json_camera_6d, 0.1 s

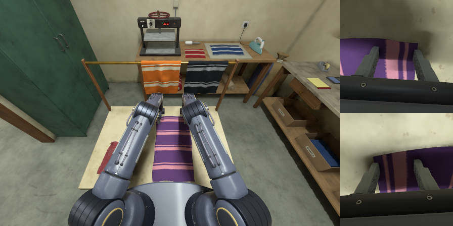R 117 48 984, 0 64 77, 0 77 -64, 56. L -83 47 984, 0 64 77, 1 -77 64, 56. Base. Head 0 50. Camera 1599, 0 -64 -77
{"right": {"position": [0.117, 0.048, 0.984], "rotation": [1.000, 0.003, 0.000, -0.002, 0.767, -0.641], "gripper": 0.056}, "left": {"position": [-0.083, 0.047, 0.984], "rotation": [-1.000, -0.007, 0.000, 0.006, -0.768, 0.640], "gripper": 0.056}, "base": [0.000, 0.000, 0.000], "head": [0.000, 0.872]}

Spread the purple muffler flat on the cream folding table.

{"right": {"position": [0.117, 0.051, 0.984], "rotation": [1.000, 0.003, 0.001, -0.002, 0.767, -0.641], "gripper": 0.046}, "left": {"position": [-0.083, 0.051, 0.985], "rotation": [-1.000, -0.005, -0.001, 0.003, -0.767, 0.641], "gripper": 0.046}, "base": [0.000, 0.000, 0.000], "head": [0.002, 0.871]}
